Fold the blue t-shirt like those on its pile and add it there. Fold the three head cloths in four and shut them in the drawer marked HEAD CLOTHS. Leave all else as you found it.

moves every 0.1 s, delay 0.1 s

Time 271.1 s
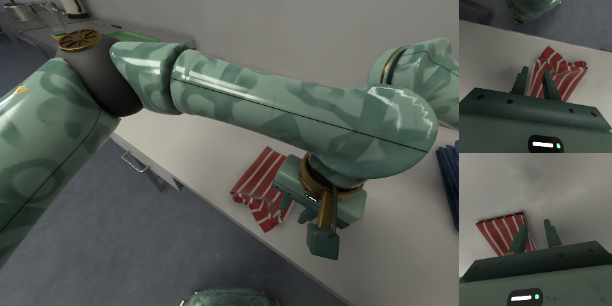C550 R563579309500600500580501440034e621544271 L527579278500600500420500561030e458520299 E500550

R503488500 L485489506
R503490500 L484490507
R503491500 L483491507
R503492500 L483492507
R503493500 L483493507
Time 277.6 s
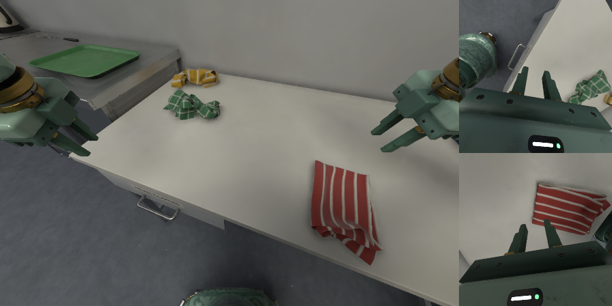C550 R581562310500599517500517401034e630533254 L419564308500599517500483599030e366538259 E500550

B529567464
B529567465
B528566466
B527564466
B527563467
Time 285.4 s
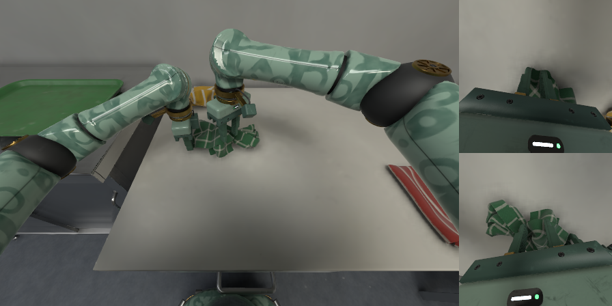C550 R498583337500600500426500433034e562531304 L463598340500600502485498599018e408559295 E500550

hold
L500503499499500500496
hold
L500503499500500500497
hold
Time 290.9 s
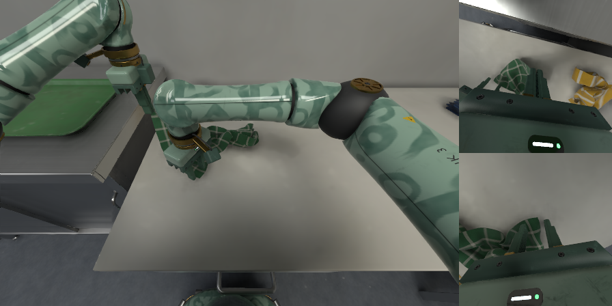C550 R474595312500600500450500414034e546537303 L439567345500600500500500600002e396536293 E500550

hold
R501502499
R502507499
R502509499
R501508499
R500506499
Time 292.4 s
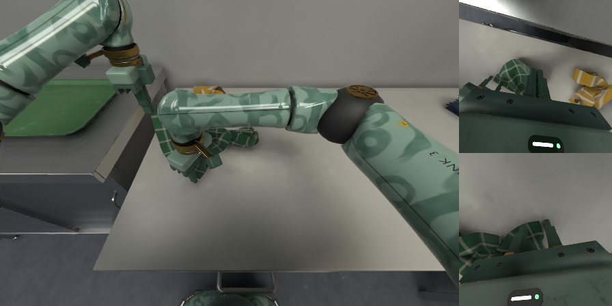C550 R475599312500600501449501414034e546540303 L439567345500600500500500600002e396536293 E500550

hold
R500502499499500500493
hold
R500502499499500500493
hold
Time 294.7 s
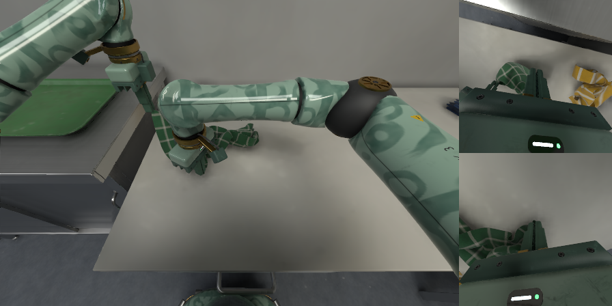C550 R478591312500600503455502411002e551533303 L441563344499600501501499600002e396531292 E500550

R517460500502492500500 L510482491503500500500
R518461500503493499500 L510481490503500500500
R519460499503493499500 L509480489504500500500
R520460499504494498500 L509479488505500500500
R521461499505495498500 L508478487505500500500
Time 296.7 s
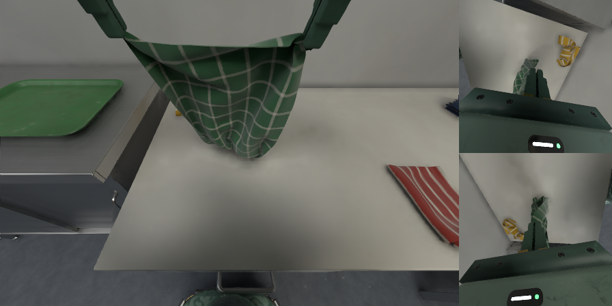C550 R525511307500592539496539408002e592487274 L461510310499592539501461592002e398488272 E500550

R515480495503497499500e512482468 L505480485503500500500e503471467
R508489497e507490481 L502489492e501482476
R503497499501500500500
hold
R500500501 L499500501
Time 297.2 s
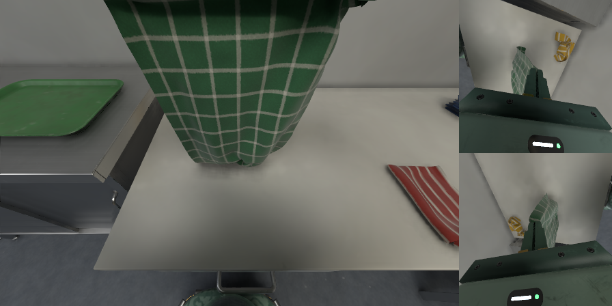C550 R531504305499591542500542409002e596482265 L464503305500591542501458591002e400480263 E500550

L499499499501500500500
hold
hold
hold
hold
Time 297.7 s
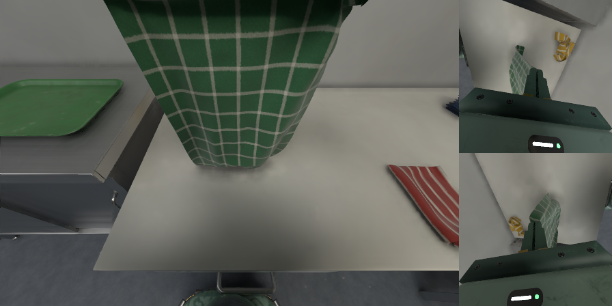C550 R531504305499591542500542409002e595482265 L464503305500591542501458591002e399480263 E500550

hold
hold
hold
hold
hold
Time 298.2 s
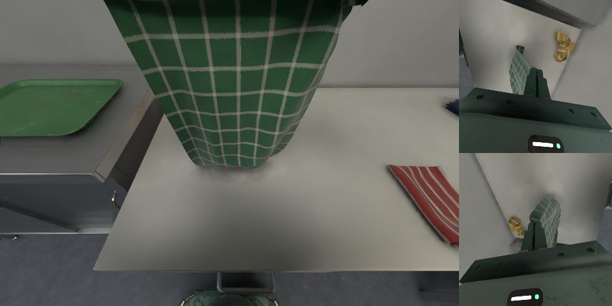C550 R531504305499591542500542409002e595482265 L464503305500591542501458591002e399480263 E500550

hold
hold
hold
hold
hold
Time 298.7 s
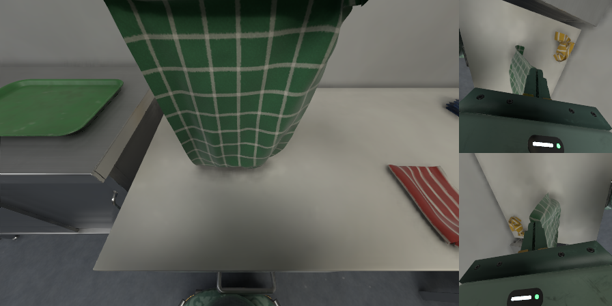C550 R531504305499591542500542409002e595482265 L464503305500591542501458591002e399480263 E500550

hold
R499499500 L500500500
R498499500e497496497 L501500500e501502505
R497499500500500499500e496494496 L501500501e501503507
R497499500e496495497 L501501501501499500500e501503506
L501500500e501502503
hold
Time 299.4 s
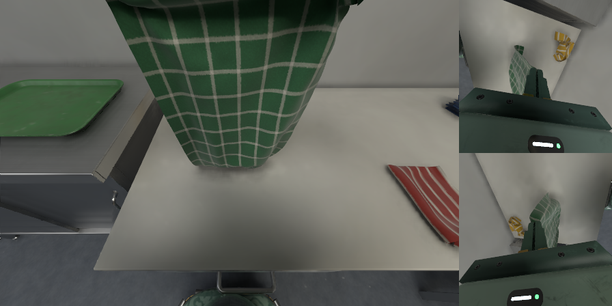C550 R530504305500591542500542409002e594480264 L464504305500590543500457590002e400481265 E500550

hold
R500499499
hold
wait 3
B498498500
B493494500
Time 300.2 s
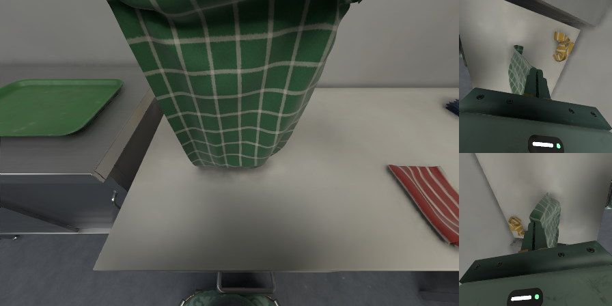C550 R530503305500591542500542409002e594480263 L464503305500590543500457590002e400481265 E500550

B488489500
B483484500
B478480500
B474476500
B470473500
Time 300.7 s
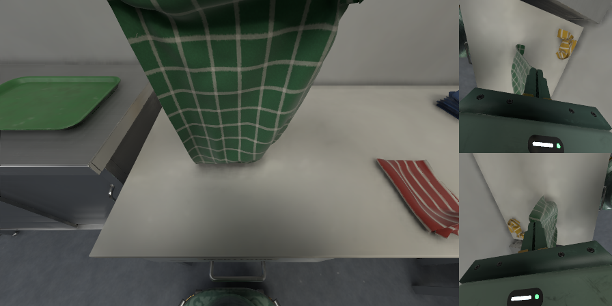C550 R530503305500591542500542409002e596480262 L464503305500590543500457590002e402481263 E500550

B466469500
B463466500
B460464500
B458462500
B457461500
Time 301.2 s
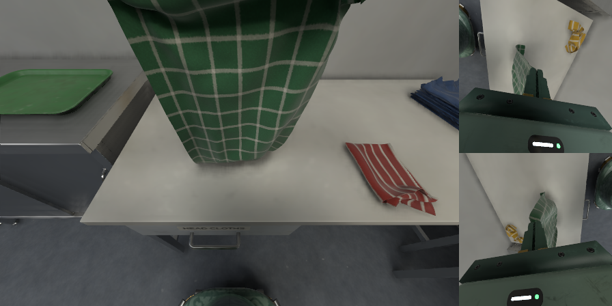C550 R530503305500591542500542409002e596480261 L464503305500590543500457590002e402481263 E500550

B457460500
B457460500
B457461500
B457462499
B459463499
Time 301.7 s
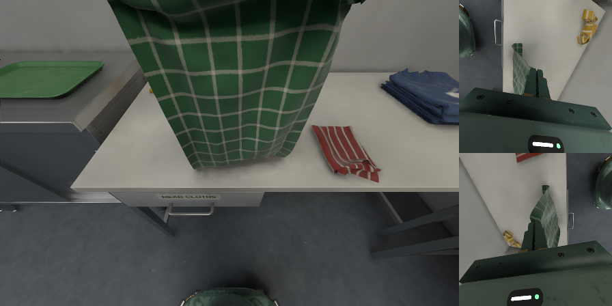C550 R530503305500591542500542409002e596480261 L464503305500590543500457590002e402481263 E500550

B462465500
B465468500
B468471500
B472474500
B477478500
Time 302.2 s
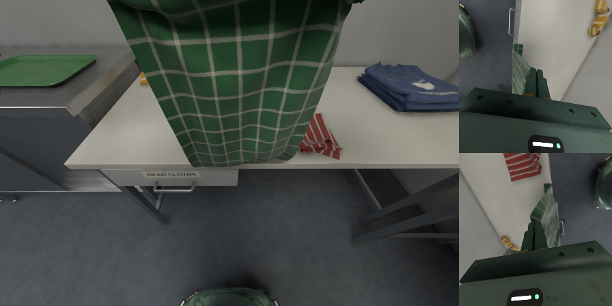C550 R530503305500591542500542409002e595480262 L464503305500590543500457590002e401481264 E500550

B481483500
B486487500
B491492500
B496496500
hold
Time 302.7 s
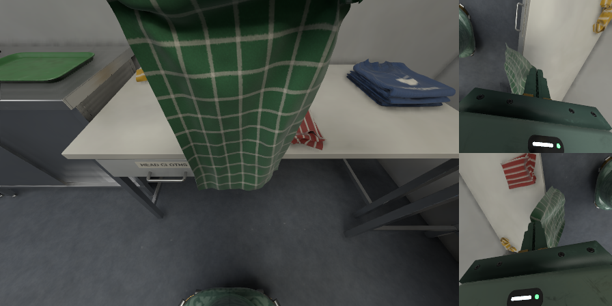C550 R530503305500591542500542409002e594480264 L464503305500590543500457590002e400481265 E500550

hold
hold
hold
hold
hold
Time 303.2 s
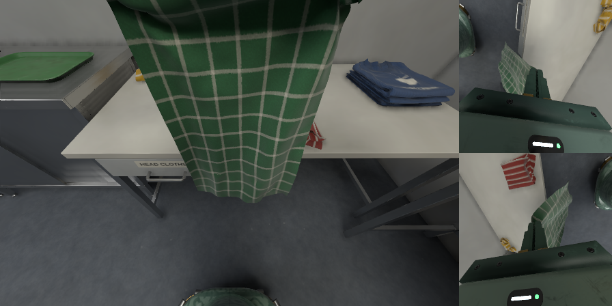C550 R530503305500591542500542409002e594480264 L464503305500590543500457590002e400481265 E500550

hold
hold
hold
hold
R500509502e503507508 L500509502
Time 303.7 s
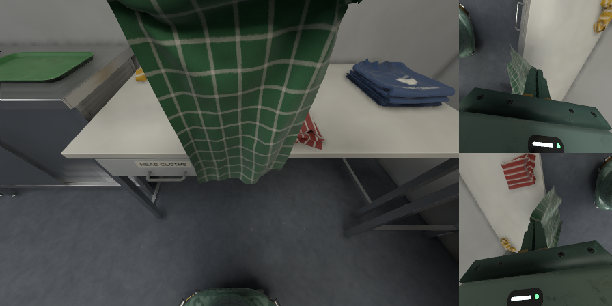C550 R530503305500591542500542409002e594480264 L464503305500590543500457590002e400481265 E500550

R500519505501500500500e505515516 L500519505501500500500
R500530510502500500500e507520519 L499530510502500500500
R500537513502500500500 L499537512502500500500
R500540514502500500500 L500540514502500500500
R500540515502500500500 L500540515502500500500
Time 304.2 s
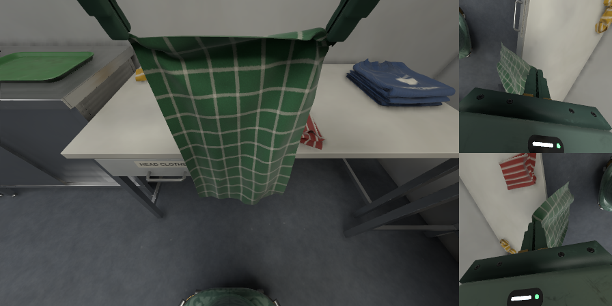C550 R530517310500590545500545410002e598490273 L464517310499589545500455589002e396489272 E500550

R500540517502500500500 L500540517502500499500
R500539518503500501500 L499540518503500499500
R500539519504500501500 L499539520503500500500
R501538521504500500500 L500538521504500500500
R501537523503500500500 L500537522504500500500
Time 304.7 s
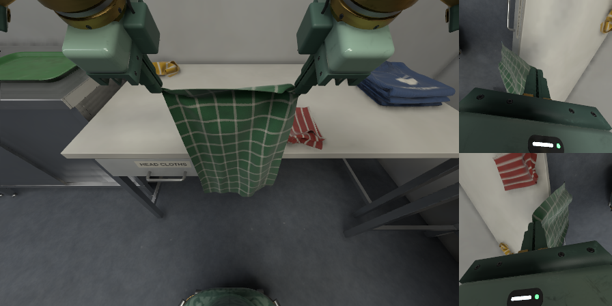C550 R530539320500587549500549413002e600504282 L464539320500587549500451587002e394503281 E500550

R500536524503500500500 L500536523504500500500
R500535525504500500500 L500535525504500500500
R500535526504500500500 L500535527504500500500
R500533528504500500500 L499534528504500500500
R500531530504500500500 L499532530504500500500
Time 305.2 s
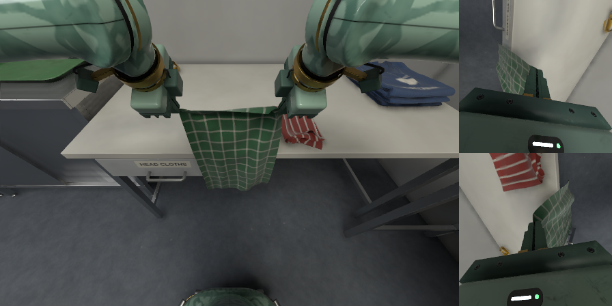C550 R530559334500584554500554416002e599519289 L464559334500584554500446584002e394518288 E500550

R500529532505500500500 L500529532504500500500
R500528533505499500500 L500528533504500500500
R500527535505499500500 L500526535505500500500
R500525537504500501500 L499525536505500500500
R500522538504500501500 L500522538504500500500
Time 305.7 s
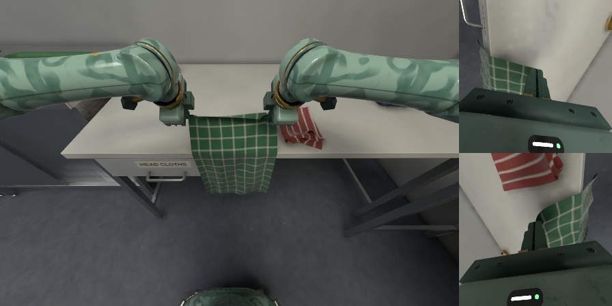C550 R530575351500580559501559420002e596534293 L464574351500580560500440580002e398533293 E500550

R500519539505500500500 L500520540504500500500
R500517541505500500500 L500517541504500499500
R500515542504500500500 L499515541504500499500
R500513542504500500500 L499513542504500500500
R500511541504500500500 L500511541504500500500
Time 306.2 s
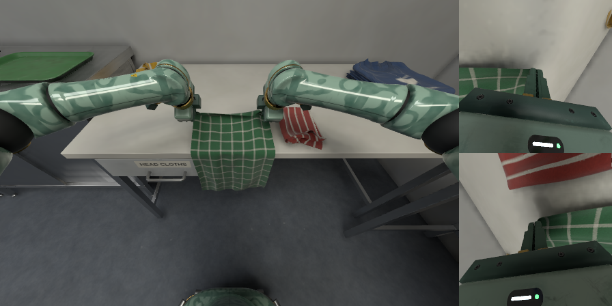C550 R530585373500577564500564423002e588543298 L464585373500577564500436577002e406542297 E500550

R500507535 L500507534503500500500
R500503525502500501500 L499503525503500500500
R500499513 L499500513
hold
hold
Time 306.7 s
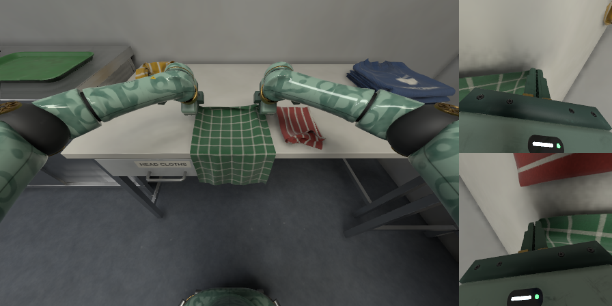C550 R530589386500575566500566425002e582545300 L464589386500574567500433574002e412545300 E500550

hold
hold
hold
hold
R501498499
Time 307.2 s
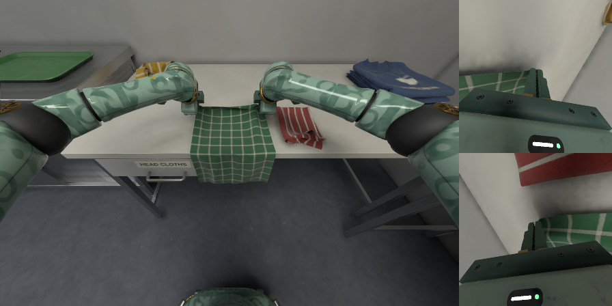C550 R530588386500575566500566425002e582545300 L464588387500574567500433574002e412545300 E500550

hold
hold
hold
hold
hold
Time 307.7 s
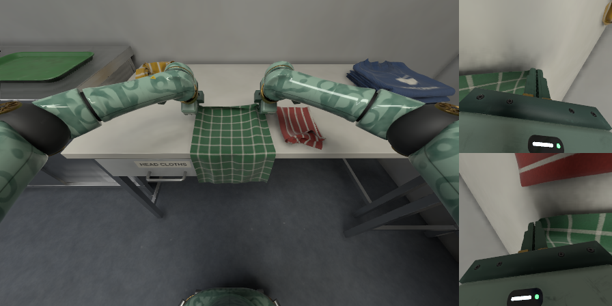C550 R530588386500575566500566425002e582545300 L464588387500574567500433574002e412545300 E500550

hold
hold
B501500500
B503500500
B504500500
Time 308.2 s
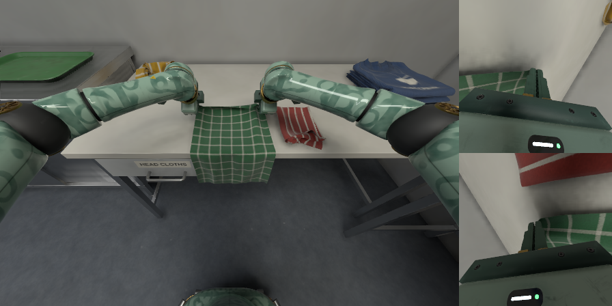C550 R530588386500575566500566425002e582545300 L464588387500574567500433574002e412545300 E500550

R500500500 B505500500
B506500500
B507500500
B508500500
B509500500
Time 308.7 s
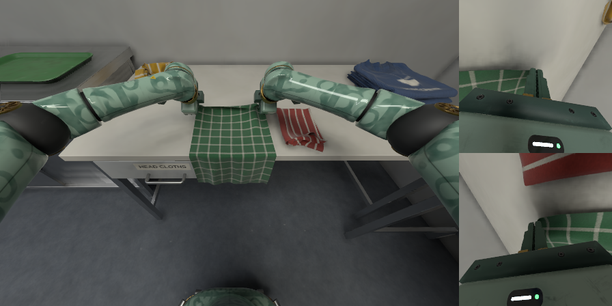C550 R530588386500575566500566425002e582545300 L464588387500574567500433574002e412545300 E500550

B510500500
B511500500
B512500500
B513500500
B514500500
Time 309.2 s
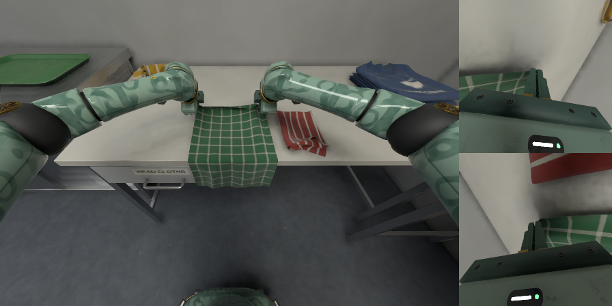C550 R530588386500575566500566425002e582545300 L464588387500574567500433574002e412545300 E500550

B515500500
B516500500
B516500500
B516500500
B517500500
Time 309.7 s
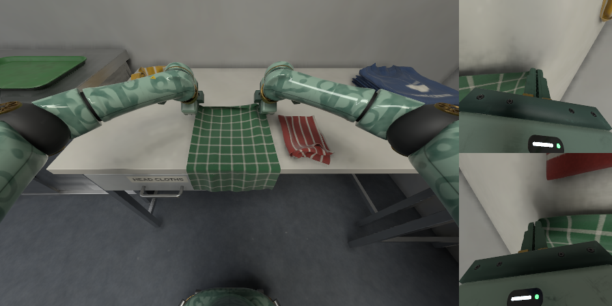C550 R530588386500575566500566425002e582545300 L464588387500574567500433574002e412545300 E500550

B517500500
B517500500
B518500500
B518500500
B518500500
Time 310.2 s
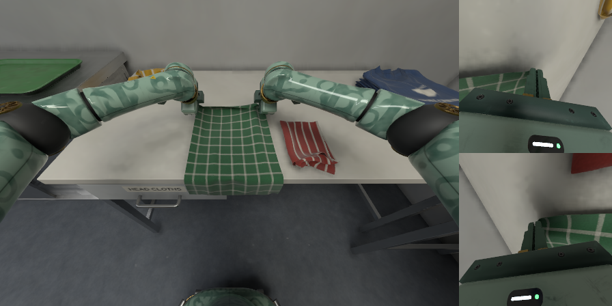C550 R530588386500575566500566425002e582545301 L464588387500574567500433574002e412545301 E500550

B518500500
B518500500
B518500500
B518500500
B517500499
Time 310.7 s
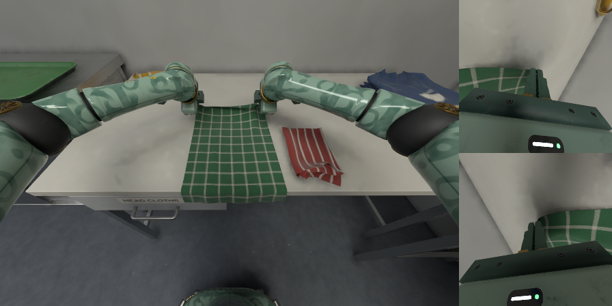C550 R530588386500575566500566425002e582545301 L464588387500574567500433574002e412545301 E500550

B517500499
R500499499501500500500 B516500500
B516500500
B515500500
B514500500
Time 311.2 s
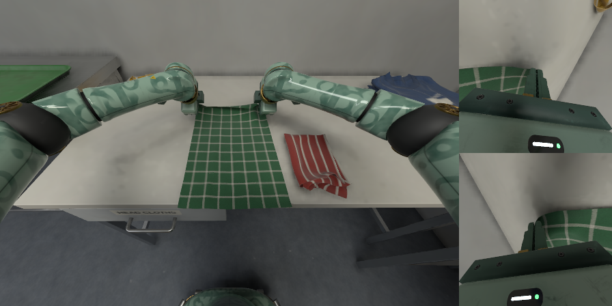C550 R530588386500574567500567426002e582546300 L464588387500574567500433574002e412545300 E500550

B514500500
B513500500
B512500500
B511500500
B511500500
